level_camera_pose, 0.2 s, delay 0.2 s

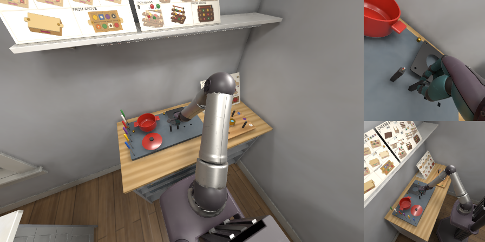R -33 736 611, -1 100 3, -38 -3 93, 0, tips 16 36 124, 18 57 125, 7 45 63, -10 42 57, -22 41 51. Base. Camera 832, 0 76 65, 100 0 0
R492684403499600503462497593000t500500500i500500500m500500500r500500500l500500500 B500500500

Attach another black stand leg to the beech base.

R492682403499600503462497592000t502522491i502478490r500497501l500501500
